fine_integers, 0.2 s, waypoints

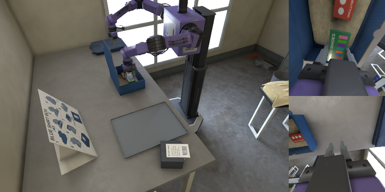R 521 -288 197, 0 0 -100, 16 -99 0, 24. L 469 84 90, -1 2 -100, -99 -16 1, 54. Base. Camera 593 1207 894, -15 -73 -66, -97 24 -5
52143,-28805,19670,31304,2510,19,2379,46912,8380,9020,-23834,20387,281,5369,0,0,0

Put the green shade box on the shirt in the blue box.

52141,-28724,19691,31303,2511,11,2379,47135,6997,3948,-23845,20406,95,4913,4,-1,3
